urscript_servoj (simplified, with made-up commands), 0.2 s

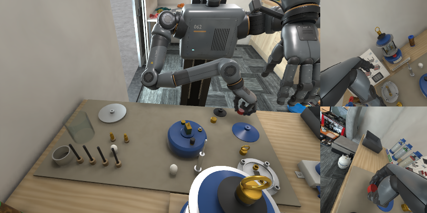R joints 41 22 -64 121 33 -75 24, 388 148 61, 1 0 -100, 41 91 1, 19, tips 16 29 123, 25 64 125, 6 66 124, -14 42 57. L joints 94 60 -60 89 -104 85 -130, 601 80 339, 0 0 -100, -100 0 0, 96, tips 17 13 122, 29 -106 123, 6 -107 125, -18 -107 121. Torso joints 651. Base. Camera 952 -176 562, -75 -7 -66, -8 100 -2
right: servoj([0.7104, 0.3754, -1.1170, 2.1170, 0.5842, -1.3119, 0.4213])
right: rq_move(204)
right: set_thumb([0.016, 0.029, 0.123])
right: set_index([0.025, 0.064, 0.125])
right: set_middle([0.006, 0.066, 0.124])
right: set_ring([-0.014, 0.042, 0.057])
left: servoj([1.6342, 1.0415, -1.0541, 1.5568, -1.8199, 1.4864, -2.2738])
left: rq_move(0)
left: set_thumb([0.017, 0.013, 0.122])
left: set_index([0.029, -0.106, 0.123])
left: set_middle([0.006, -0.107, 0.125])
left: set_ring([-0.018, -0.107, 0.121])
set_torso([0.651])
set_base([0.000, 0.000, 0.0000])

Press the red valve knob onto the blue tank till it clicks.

right: servoj([0.6735, 0.4563, -1.0388, 2.1730, 0.5677, -1.3548, 0.4816])
right: rq_move(244)
right: set_thumb([0.023, 0.069, 0.104])
right: set_index([0.023, 0.040, 0.115])
right: set_middle([0.006, 0.044, 0.114])
right: set_ring([-0.014, 0.043, 0.057])
left: servoj([1.6338, 1.0426, -1.0538, 1.5576, -1.8196, 1.4865, -2.2741])
set_base([0.000, 0.000, -0.0005])
